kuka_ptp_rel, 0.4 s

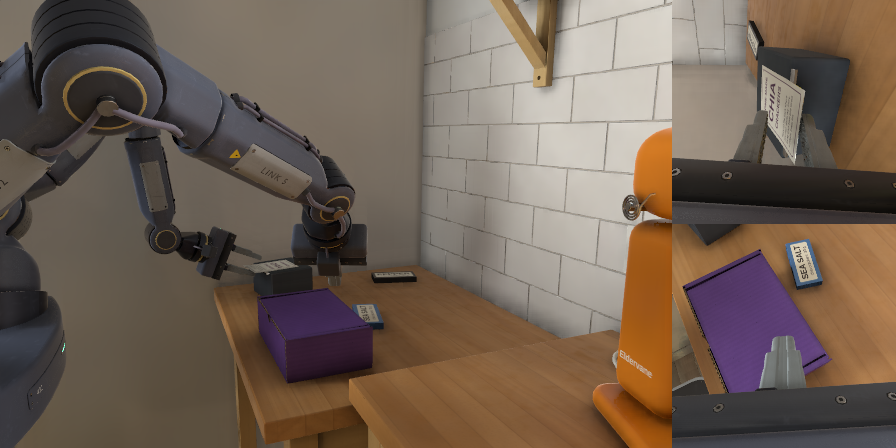R joints 10 50 28 81 -6 35 119, 610 -20 162, 26 62 -74, 92 -38 0, 0. L joints 8 44 -27 122 -15 -58 93, 528 384 88, 88 20 -42, -41 -9 -91, 31. Torso joints 582. Base. Camera 376 -783 403, 29 94 -19, 95 -30 -1

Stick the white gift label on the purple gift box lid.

L: PTP_REL {A1 0.08, A2 -0.11, A3 0.00, A4 -0.11, A5 -0.14, A6 0.25, A7 0.09}
L: GRIP(0.0)
